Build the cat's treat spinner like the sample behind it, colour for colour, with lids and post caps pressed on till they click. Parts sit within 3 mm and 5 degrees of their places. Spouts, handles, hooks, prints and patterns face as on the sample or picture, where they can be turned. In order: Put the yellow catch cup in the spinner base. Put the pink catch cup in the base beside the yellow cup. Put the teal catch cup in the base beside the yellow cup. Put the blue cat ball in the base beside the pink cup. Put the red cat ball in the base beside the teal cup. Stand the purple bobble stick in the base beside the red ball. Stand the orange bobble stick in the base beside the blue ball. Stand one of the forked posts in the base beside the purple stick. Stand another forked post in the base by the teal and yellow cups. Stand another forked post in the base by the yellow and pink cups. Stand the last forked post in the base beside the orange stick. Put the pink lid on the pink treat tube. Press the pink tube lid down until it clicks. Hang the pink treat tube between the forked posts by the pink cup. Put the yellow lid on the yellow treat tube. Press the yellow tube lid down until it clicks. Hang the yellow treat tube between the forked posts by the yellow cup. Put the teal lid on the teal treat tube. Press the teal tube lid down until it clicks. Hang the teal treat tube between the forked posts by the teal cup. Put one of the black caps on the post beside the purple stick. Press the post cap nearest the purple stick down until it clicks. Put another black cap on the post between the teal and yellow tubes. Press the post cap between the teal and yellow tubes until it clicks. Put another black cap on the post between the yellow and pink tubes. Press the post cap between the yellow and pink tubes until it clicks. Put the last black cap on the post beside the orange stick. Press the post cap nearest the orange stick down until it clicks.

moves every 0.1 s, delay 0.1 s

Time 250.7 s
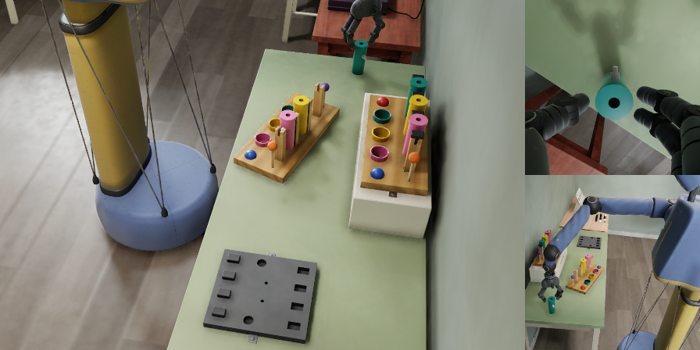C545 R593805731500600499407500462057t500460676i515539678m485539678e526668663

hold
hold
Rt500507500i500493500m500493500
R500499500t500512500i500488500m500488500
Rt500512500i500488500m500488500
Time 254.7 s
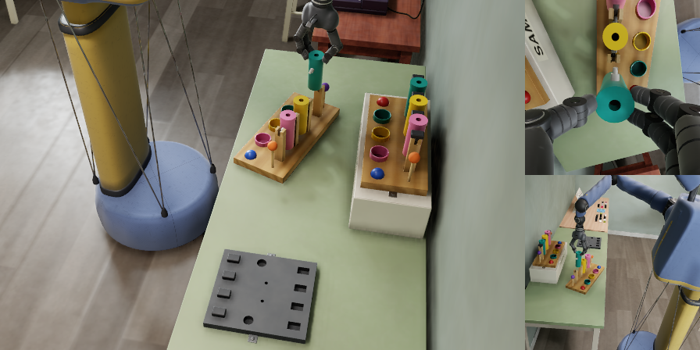C545 R545768650500600505415497553036t500471676i515531678m485529677e478639573

R497541499e501536495
R498529500
R499518501
R499507502
hold
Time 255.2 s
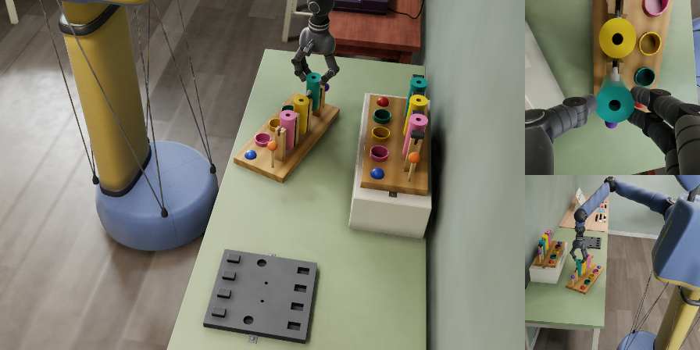C545 R544785649500600504415498553036t500471676i515531678m485529677e480654572

hold
hold
hold
R501501504
R502503506
R501506506
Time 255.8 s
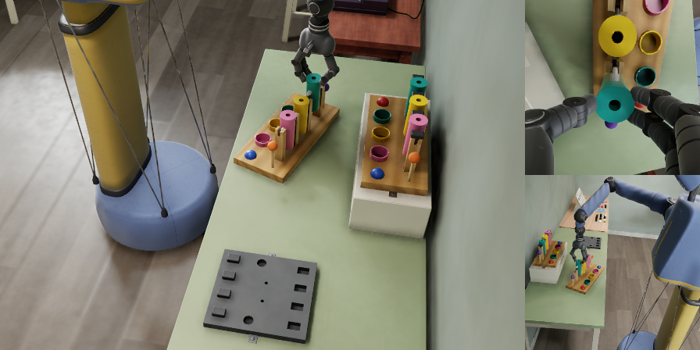C545 R544786650500600504415498553036t500471676i515531678m485529677e480654572

R500507503
R499506501
R499504501
R499502501
hold
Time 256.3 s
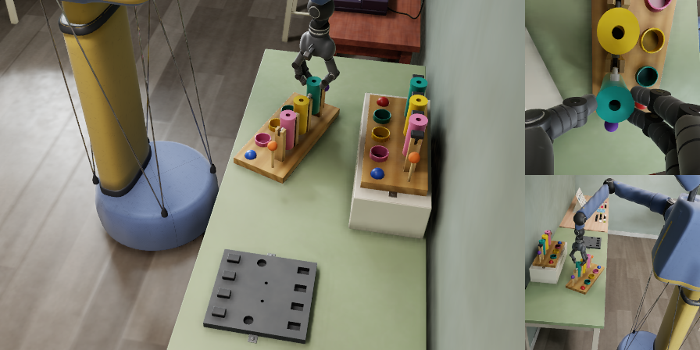C545 R544789650500600504415498553036t500471676i515531678m485529677e481656573

R499499501
R498499500
hold
R499499500
R499500501
R499502501500501500500i500476492
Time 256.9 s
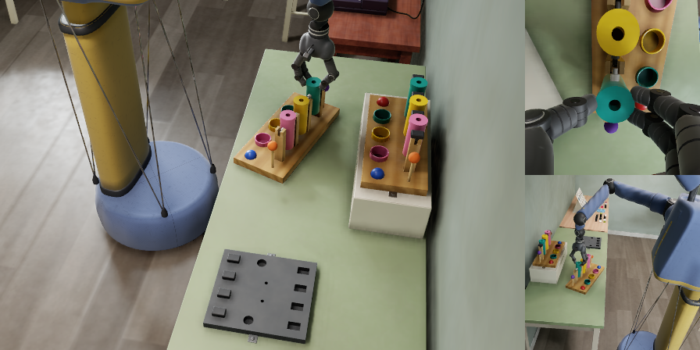C545 R544790650500600504415498553036t500471676i515531678m485529677e481657573

R499502501
R499502501
hold
hold
hold
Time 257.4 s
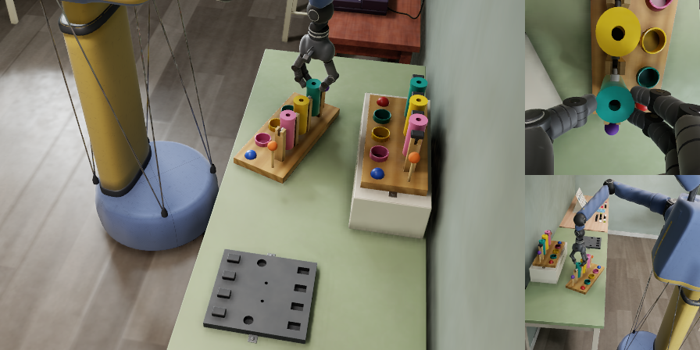C545 R544791650500600505416498553036t500471676i515531678m485529677e481658573

R499500502498499501500
R500501503496498502500
R501502505495498502500
R500503505495499502500
R500503503497500502500
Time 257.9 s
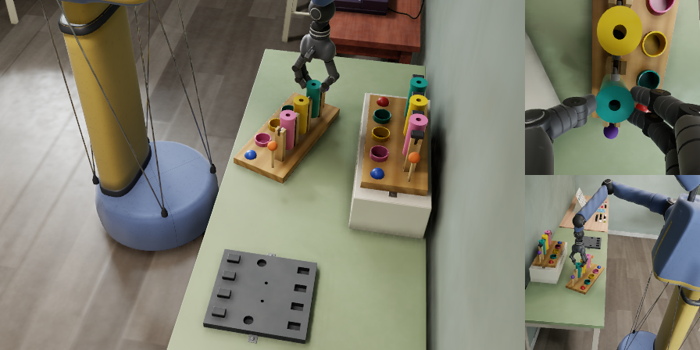C545 R545793650498600499415499552036t500471676i515531678m485529677e486657578

R500503502498500502500
R499502501
R499501502499499500500
R499500502
hold
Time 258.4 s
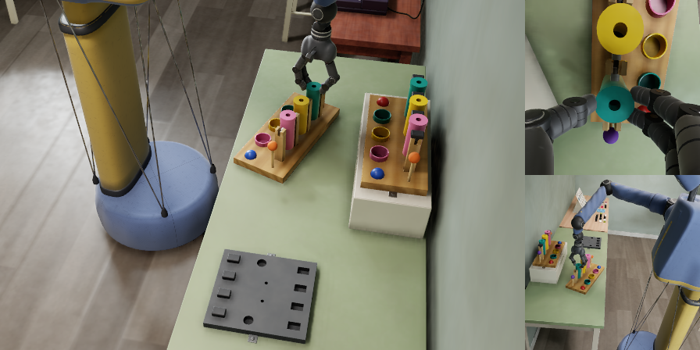C545 R545794651496600497414498552036t500471676i515531678m485529677e488658580

hold
Rt500513496i500488497m500490498
Rt500501500i500499500m500499500
Rt500499500i500501500m500501500
Rt500498500i500503500m500503500
Rt500497500i500504500m500504500
Rt500497500m500504500
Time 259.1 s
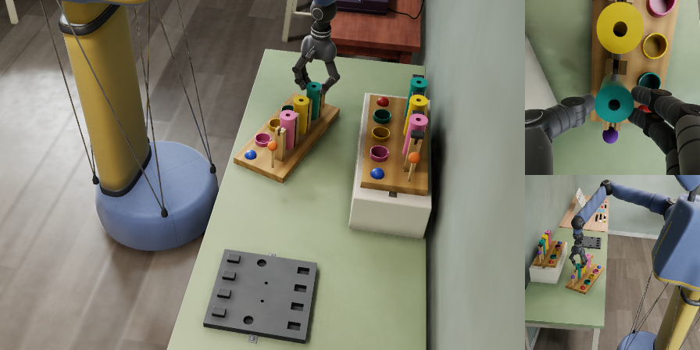C545 R545794651496600497414498551041t500468676i515533678m485531678e488658580

hold
Rt500497500m500502500
hold
Rt500498500m500501500
R499496501
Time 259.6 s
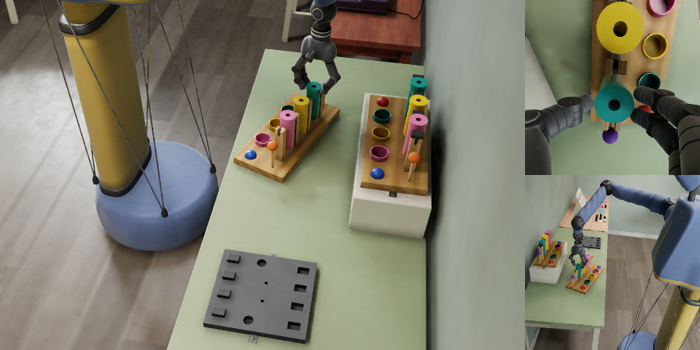C545 R545794651496600497414498551048t500464676i515535678m485535678e488658580

R499493501
R499487501e500492501
R499483502
R500482502
R499486501
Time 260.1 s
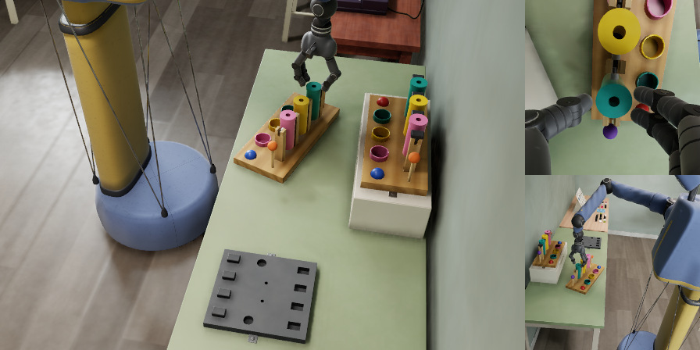C545 R545790651496600497414498551049t500463676i515535678m485535678e488655580

R500490501
hold
hold
hold
R499491500t500501500i500499500m500499500
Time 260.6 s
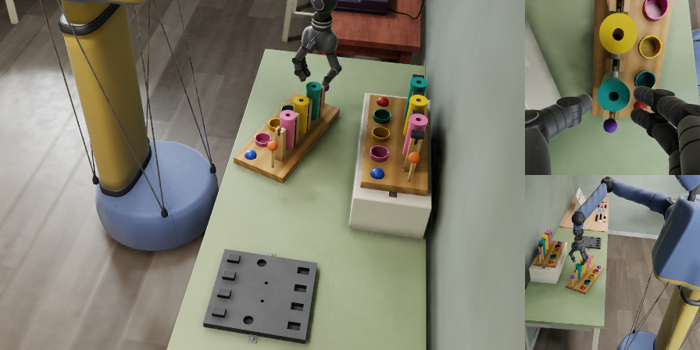C545 R545786651496600497414498551049t500463676i515536678m485535678e487653579

R497484497t500504499i500496499m500497499
R493477487t500501500i500499500m500499500
R488476476t500504499i500496499m500497499
R483482462500499500500t500500501i500499500m500500501e469488474
R479492452500497500500t500504500i500497500m500497500e462493469
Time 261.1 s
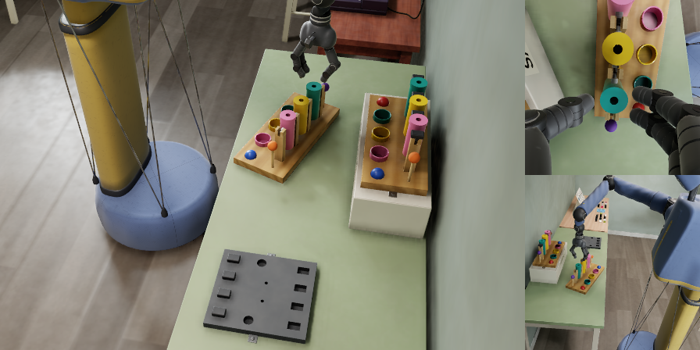C545 R542778645496600497414499551045t500466676i515533678m485533677e481648574

R476501447500496500500t500500501i500499500m500500501e458499467
R477505448500496500500t500499500i500501500
R477510449500496500500
R478511450500496500500
R477511450500496500500e458507475
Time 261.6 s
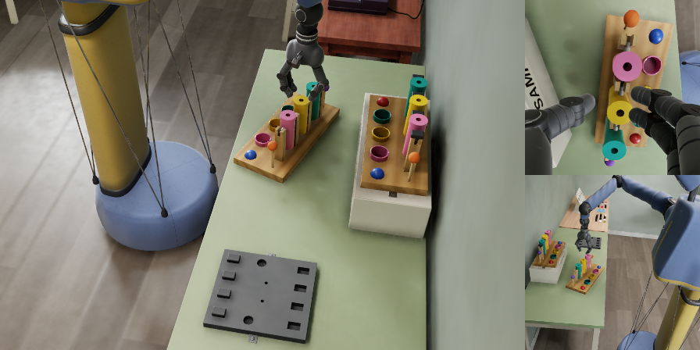C545 R530780616497600497411499545044t500466676i515533678m485533678e455648555

R478511449500496500500e458506477
R478511449500496499500e459507480
R477512449500496499500e458508481
R477511449500496500500e461508484
R478511448500496500500e461511485
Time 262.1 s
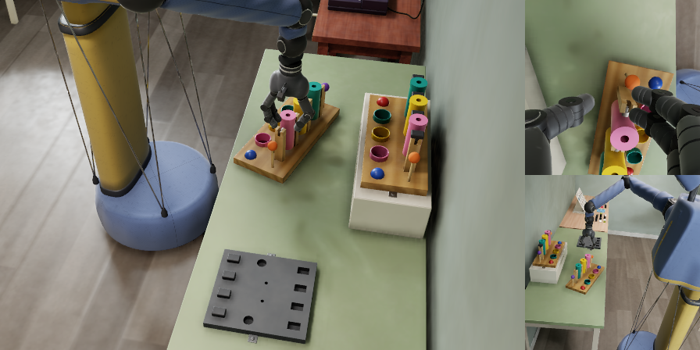C545 R519786592498600498408499539044t500466676i515533678m485533678e438650546

R479510450500496499500e457519485
R477511448500496499500e458520487
R476512449500496500500e464514490
R478510449499496499500e469509493
R478511450499497499500e471507494
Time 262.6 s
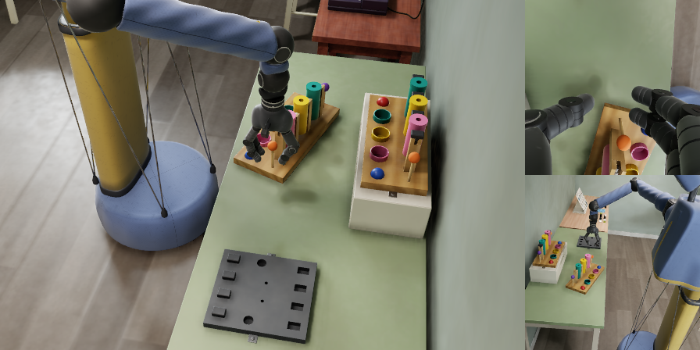C545 R508793564498600500405498532044t500466676i515533678m485533678e417657539

R477512449500496499500e469512494
R478510449500496499500e471516495
R477512448499496500500e477515497
R477512449499496500500e483509498
R478513450500496499500e486506498
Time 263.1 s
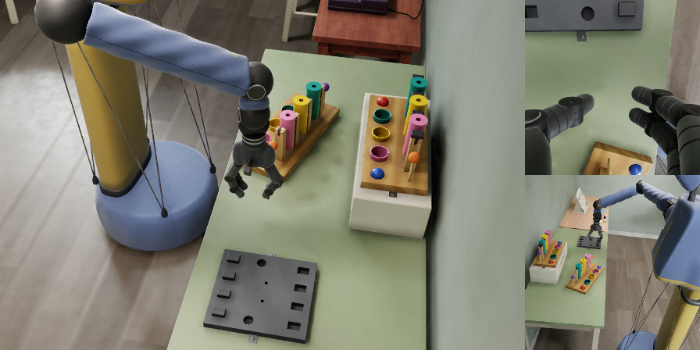C545 R495800534499600500403499524044t500466676i515533678m485533678e399663536

R478516451500496499500e491505499
R479520453499497499500
R483522461499498499500
R486525470
R492521484499499500500
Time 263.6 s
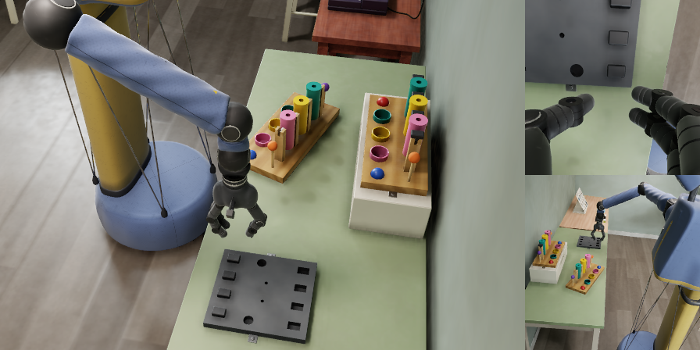C545 R485811510500600501402500519044t500466676i515533678m485533678e397667536

R496515494
R500506500
R499501501
hold
hold
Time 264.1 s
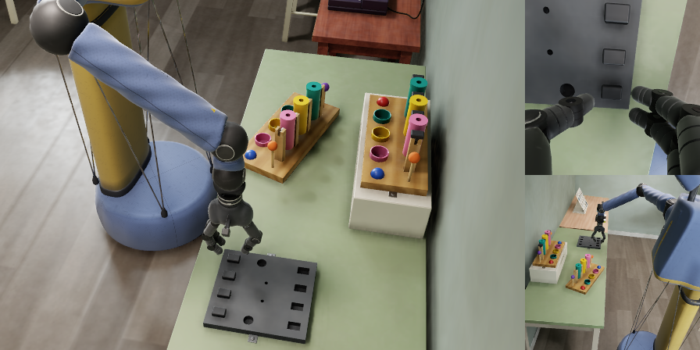C545 R483817507500600500402500518044t500466676i515533678m485533678e398668536

hold
hold
R500498502
R500497502
R500497502
hold
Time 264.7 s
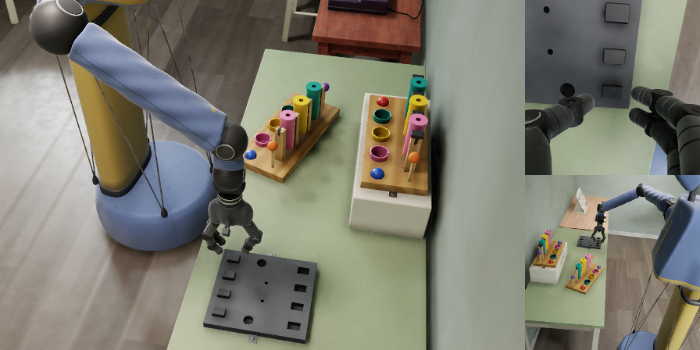C545 R483817507500600500402500518044t500466676i515533678m485533678e398668536

hold
R500505502
R500512502
R500519502
R500521502
R499518502
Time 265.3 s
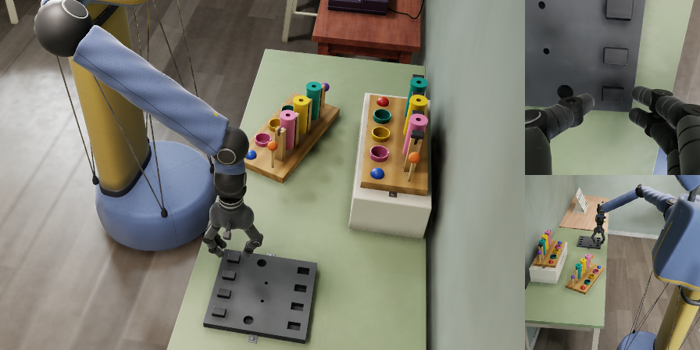C545 R484823507499600500402499518044t500466676i515533678m485533678e402671537

R500511502
R499504501
R499500501
hold
hold
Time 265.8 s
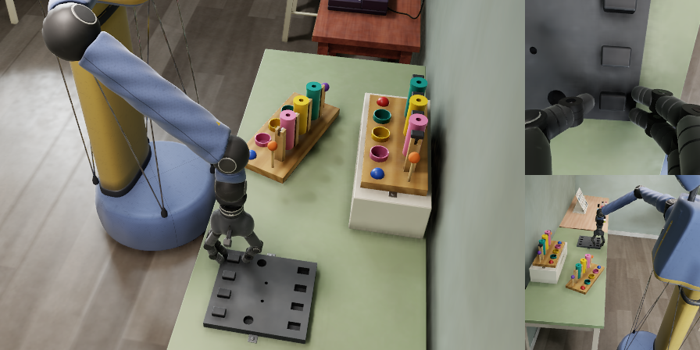C545 R484828507499600500402499518044t500466676i515533678m485533678e403673537

Rt500504500i500496500m500495500
hold
R500499501t500504500
Rt500504500i500496500m500495500
Rt500504500i500496500m500496500
Rt500504500m500496500
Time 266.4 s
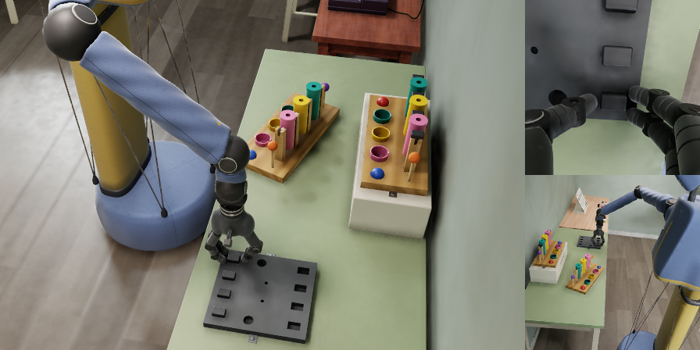C545 R484828507500600500402500518037t500470676i515529678m485529678e404673537

Rt500501500i500500501m500499500
Rt500504499i500498499m500498499
Rt500507498i500495499m500495499
hold
Rt500507498i500494499m500494499
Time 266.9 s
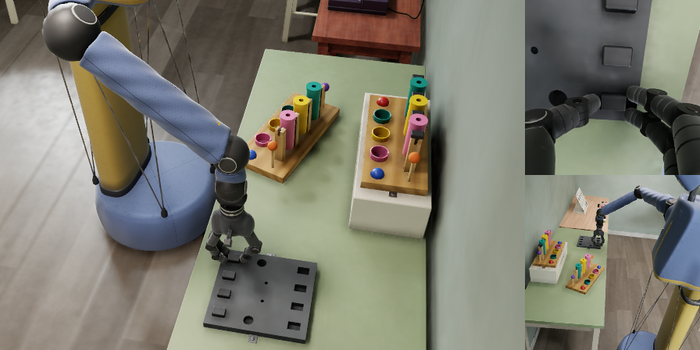C545 R484828507500600500402500518029t500474676i515526677m485526677e403673537

Rt500507498i500493499
hold
Rm500494499
hold
R499496501
R499491501
R499483501e499495499
R499474502e495491499
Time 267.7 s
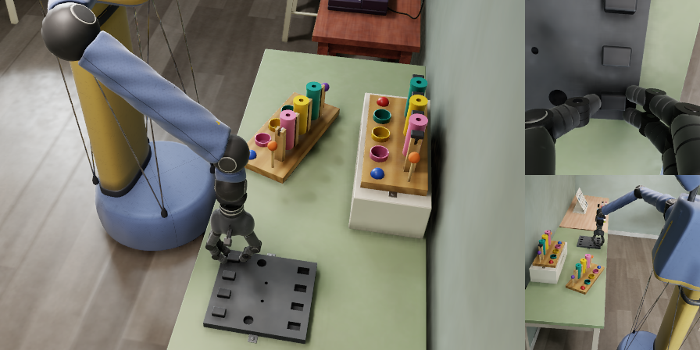C545 R484827507500600500402500518028t500474676i515526678m485525678e403672537

R501464505e491488499
R502456509e490486498
R506453516500501500500
R510452525500502500500
R513458534501503501500
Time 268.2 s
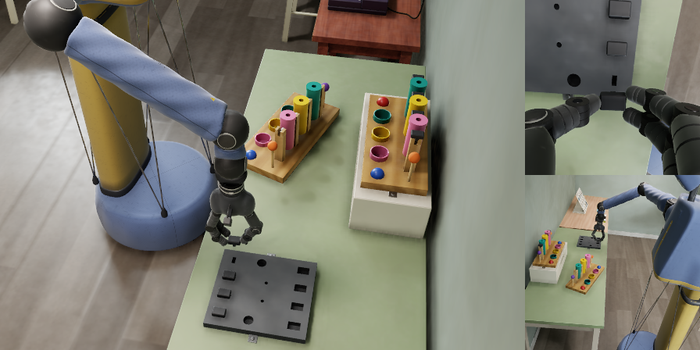C545 R486806512501600499402501519028t500474676i515526678m485525678e393664536

R517465541501503501500
R519473546501503501500
R520480550500503501500e519493502
R521486551500504501500e522495501
R521489553501504500500e525495503
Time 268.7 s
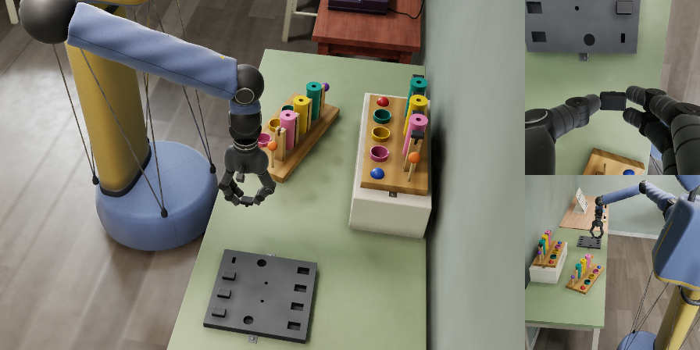C545 R495792534500600499403500524028t500474676i515526678m485525678e398660536

R520491552501504500500
R521490553501503500500
R521491553501503500500
R521490552501503500500
R521491552501504500500e533498507
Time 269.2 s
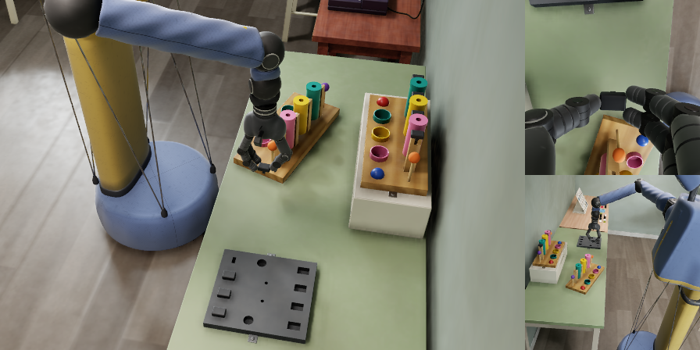C545 R507788560500600500405500531028t500474676i515526678m485525678e412659538

R521491552500504500500e536494508
R521490552500503500500
R521490552501503500500
R520493553501504500500
R521490552501504500500e540498515
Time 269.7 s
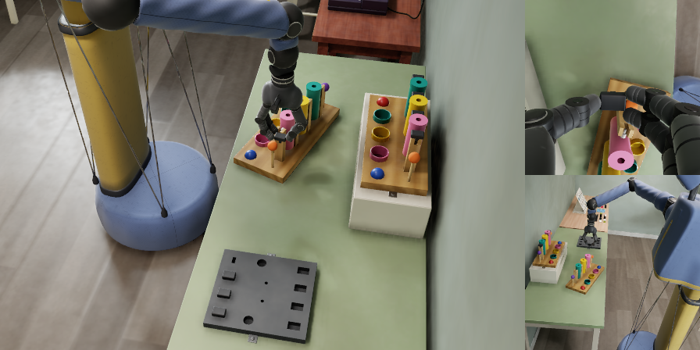C545 R517784584500600500407500536028t500474676i515526678m485525678e427657542

R521490552500503500500e542496517
R521490552500503500500e541498518
R521490552501504500500e541499520
R520490552501504500500
R521490553501503500500
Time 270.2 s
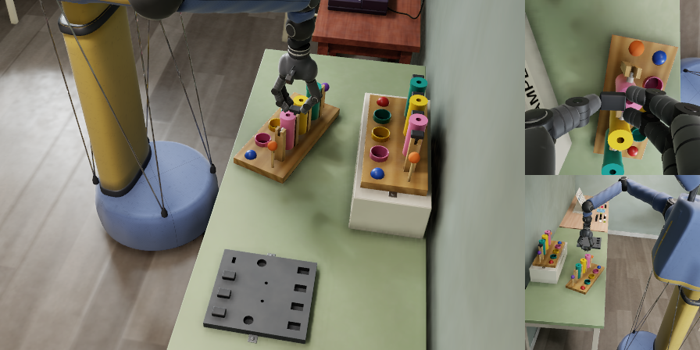C545 R530780613499600500410499543028t500474676i515526678m485525678e453655553

R520492552500503500500
R520492552500503500500e539499525
R521492553501503500500e541489530
R521494553501504500500e543482536
R521498552500504500500e541491536
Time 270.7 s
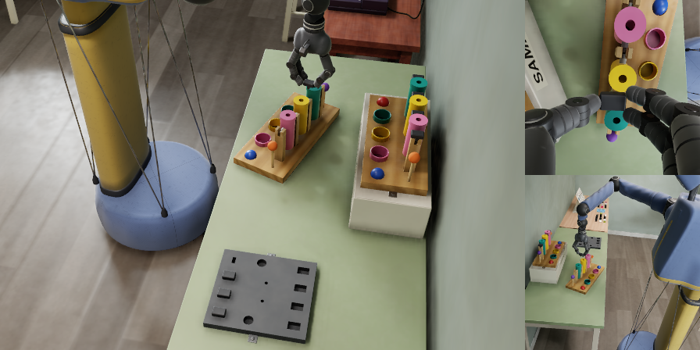C545 R541776640499600501413499548028t500474676i515526678m485525678e475650569

R518504547e536503533
R516510540
R510514527501501499500
R505514515
R501510505
